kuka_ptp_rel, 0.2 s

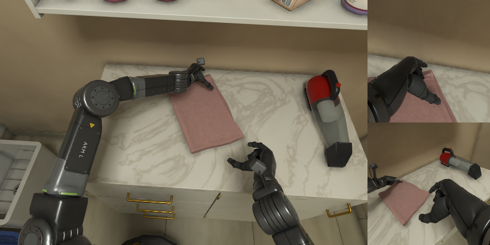R joints 99 27 -80 104 -123 55 -73, 548 82 1028, 4 74 -67, 100 -6 0, 47, tips 15 4 124, 15 89 125, 6 43 74, -10 40 66, -21 39 60. L joints -61 142 33 62 68 -21 137, 760 428 916, 65 -36 -67, -45 -89 5, 69, tips 15 11 123, 15 -104 124, 6 -44 74, -10 -40 66, -21 -39 60. Torso joints 208. Camera 239 12 1631, 35 37 -86, 75 -66 2

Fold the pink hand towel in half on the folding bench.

R: GRIP(47.8)
L: PTP_REL {A1 0.22, A2 0.06, A3 0.13, A4 0.39, A5 1.72, A6 0.59, A7 -1.80}
